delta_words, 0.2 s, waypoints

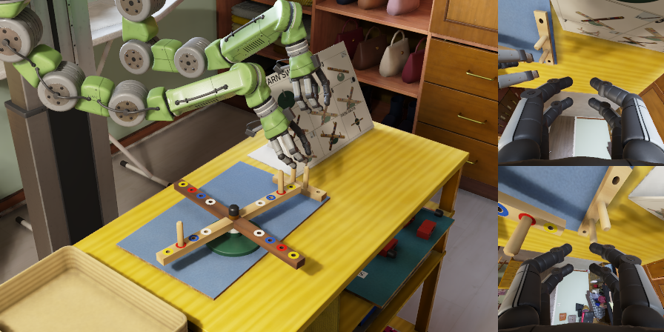R 139 855 1426, 56 81 -16, 26 1 97, 25, tips 18 -21 147, 18 21 147, -18 21 146, -18 -21 146. L 191 769 1562, 36 91 -22, 52 0 85, 25, tips 18 21 146, 18 -20 146, -18 -20 146, -18 20 146. Base. Camera 987, 0 53 85, 100 -1 0

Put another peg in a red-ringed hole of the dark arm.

R right 28 down 15 away 16 ccw 6 close 1t500499500i500500500m500500500r500500500 L right 0 tipaway 0 close 1t500500500i500500500m500499500r500500500 B500500500
